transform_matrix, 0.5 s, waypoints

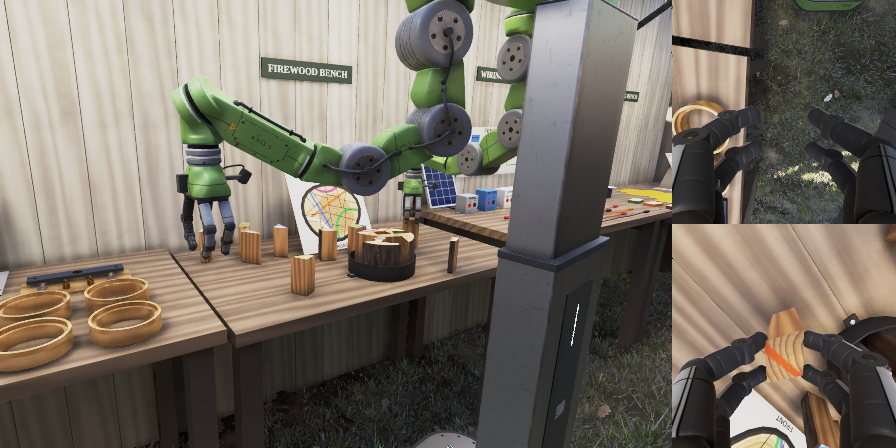R 504 -315 132, 0 0 -100, -70 72 0, 29, tips 18 -22 146, 18 23 146, -18 23 146, -18 -23 146. L 279 566 249, 0 0 -100, -100 3 0, 43, tips 18 29 147, 18 -30 147, -18 -29 146, -18 30 146. Base. Camera -432 888 484, 72 -65 -25, -66 -75 2
right matrix: -0.718 -0.696 -0.004 0.504 -0.696 0.718 0.001 -0.315 0.003 0.004 -1.000 0.132; gripper: 0.029; thumb: 0.018 -0.022 0.146; index: 0.018 0.023 0.146; middle: -0.018 0.023 0.146; ring: -0.018 -0.023 0.146
left matrix: -0.035 -0.999 -0.001 0.279 -0.999 0.035 -0.002 0.566 0.002 0.001 -1.000 0.249; gripper: 0.043; thumb: 0.018 0.029 0.147; index: 0.018 -0.030 0.147; middle: -0.018 -0.029 0.146; ring: -0.018 0.030 0.146
base: 0.000 0.000 0.000

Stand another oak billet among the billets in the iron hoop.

right matrix: -0.689 -0.725 0.003 0.499 -0.725 0.689 -0.002 -0.284 -0.001 -0.003 -1.000 0.242; gripper: 0.014; thumb: 0.018 -0.007 0.141; index: 0.018 0.002 0.138; middle: -0.018 0.002 0.138; ring: -0.018 -0.002 0.139
left matrix: -0.035 -0.999 -0.001 0.279 -0.999 0.035 -0.002 0.567 0.002 0.001 -1.000 0.249; index: 0.018 -0.030 0.146; middle: -0.018 -0.029 0.147; ring: -0.018 0.029 0.146
